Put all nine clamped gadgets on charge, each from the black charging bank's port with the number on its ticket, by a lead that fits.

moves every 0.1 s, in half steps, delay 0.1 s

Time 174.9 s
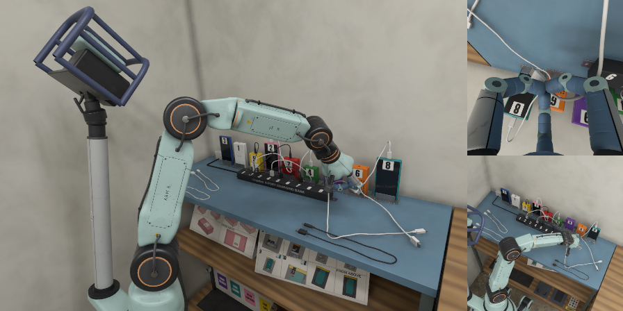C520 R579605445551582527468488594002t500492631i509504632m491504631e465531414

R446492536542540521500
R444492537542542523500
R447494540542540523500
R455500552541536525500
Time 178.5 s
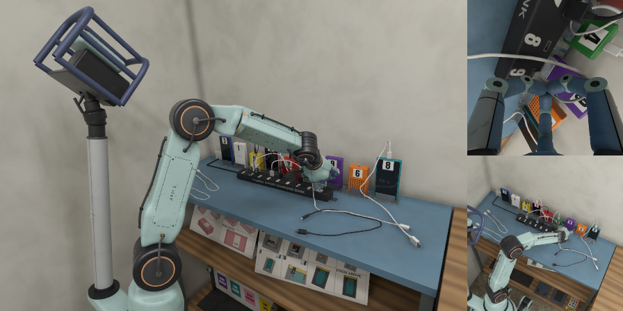C520 R571615475541573554548432555002t500494630i508506632m491506632e470534418

R500520500t500507495i487492489m514492489
R500524500
R500526503
R500524503m514491490
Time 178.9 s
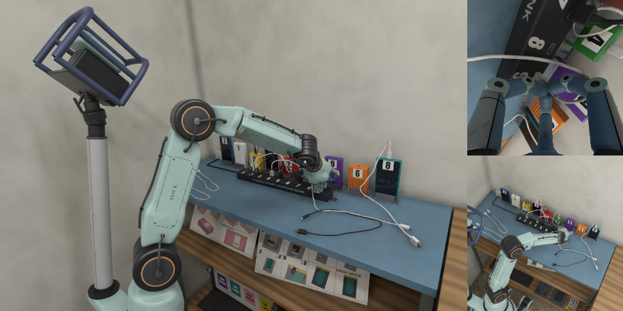C520 R571616475541573554548432555001t500495629i509506631m491506631e470534418

R501528501
R503530503
R501530504
hold
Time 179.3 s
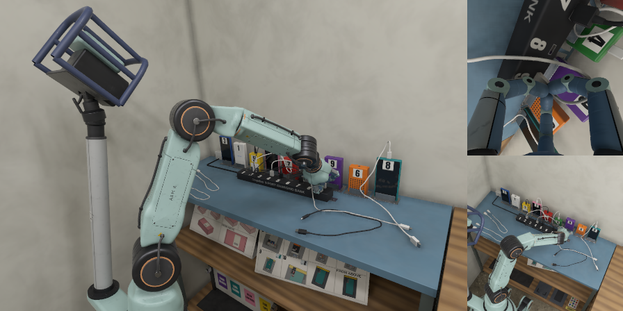C520 R571617475542573555548431555002t500496628i509507631m491507631e470534418

R503520506
R503510506
R504504504
R504498504
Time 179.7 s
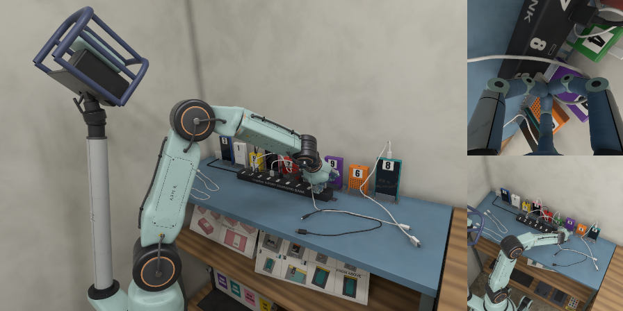C520 R571616475541573554549432555001t500495629i509506631m492506631e470534418

R501496504
R500496503
hold
hold
R499490499t500506496i488493490m512493490
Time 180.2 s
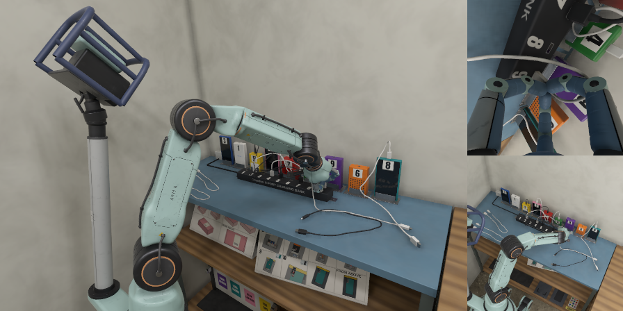C520 R571616475540574554549433555001t500494630i509504632m492505632e470534418

R494480494t500500499i494497495m506497495
R483470480494494497500t500493502i502502499m498502499
R470464463487488496500t500491502i505504501m494504501
R464462443480482494500i506504502
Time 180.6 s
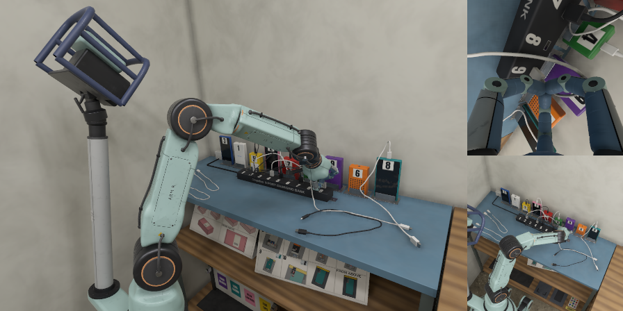C520 R568611472540575553546434559003t500490631i508504631m492504631e465532416

R469464430472474494500
R504480421460468496500
R542496417451464498500
R564508419446462502500
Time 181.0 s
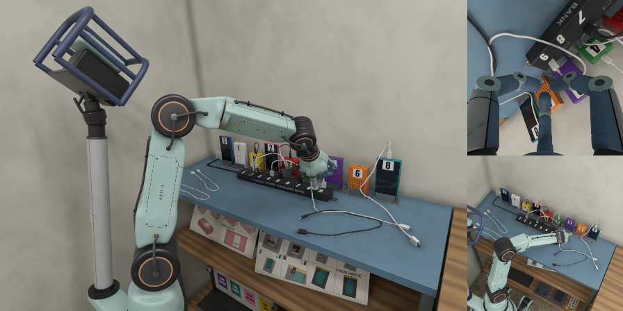C520 R564605459535582545532445577014t500485632i513507633m487507633e461530414

R566510428446462505500
R568510432445464506500
R566512436445466506500
R566512433442470509500
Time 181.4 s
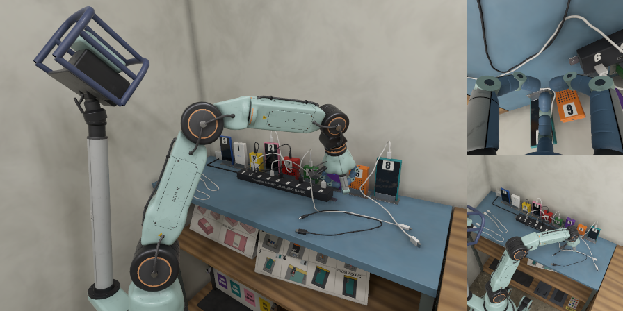C520 R579607440522597513505486599015t500484632i514507633m487508633e483540416

R568514432440474510500
R575516428438478510500
R576518426439484509500
R571524429446492508500
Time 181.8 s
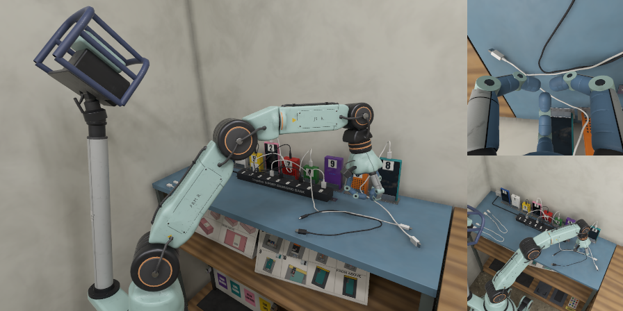C520 R592609426516596479488523597015t500484632i514507633m487508633e497552419

R562532437456498506500
R547540454467502504500
R532544469477502502500
R514528486487500501500
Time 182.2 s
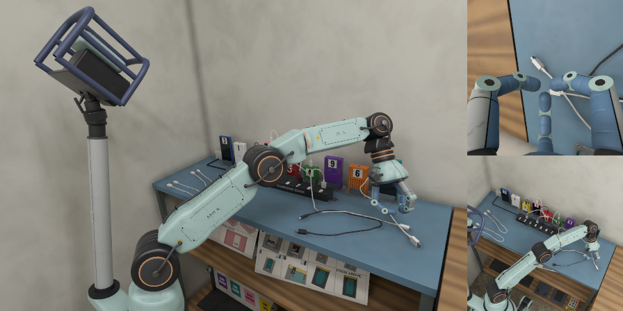C520 R605616411512585448484553583015t500484632i514507633m487508633e516576421

R504510496496500501500
hold
hold
hold
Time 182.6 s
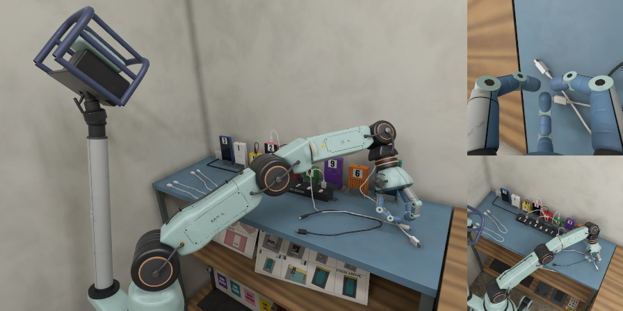C520 R606618409511583445483556581015t500484632i514507633m487508633e517579421

hold
R499504496503486503500
R496508493507470507500
R492506489513460510500
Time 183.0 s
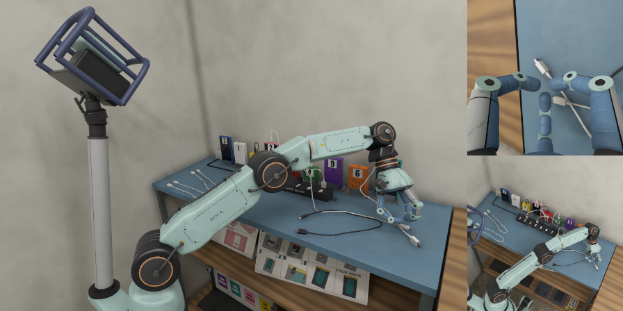C520 R606619409514584448473554580015t500484632i514507633m487508633e513572420

R490510487514456512500
R489510486515452513500
R489512486517448514500
R489512483518446513500
